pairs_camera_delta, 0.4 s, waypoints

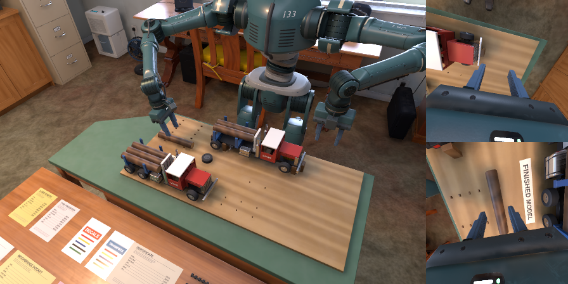R -171 -54 1167, 27 73 62, -46 67 -58, 48. L 376 -11 926, 6 72 69, 88 29 -38, 50. Base. Camera 845, -6 -72 -69

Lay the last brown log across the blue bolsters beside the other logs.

R: position x=+11 y=+39 z=+32 rotation rx=-2.3 ry=-0.2 rz=+1.0 | L: position x=+0 y=+0 z=+0 | base forward=+0 left=+0 turn_left=+0.0
